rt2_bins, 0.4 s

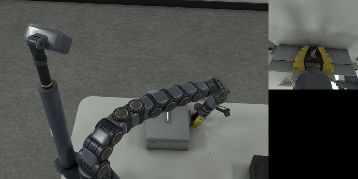R 499 41 32, -34 31 -89, -67 -74 0, 19. Camera -276 -589 1277, 41 54 -73, 78 -62 -3

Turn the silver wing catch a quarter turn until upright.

0 126 126 129 141 116 128 255
